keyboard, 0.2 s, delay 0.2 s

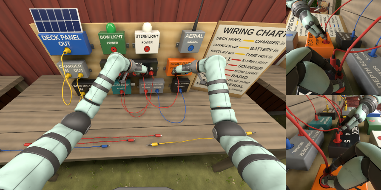R 192 334 535, -12 72 69, -99 -17 1, 2, tips 13 28 105, 14 47 106, 6 38 53. L 1 336 526, 10 77 63, -99 16 -4, 1, tips 14 -30 104, 13 -50 104, 6 -38 53. Base. Head 0 36. Camera 563, 0 69 72, 100 0 0

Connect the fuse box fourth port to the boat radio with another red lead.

R> x2 L> w1 x1
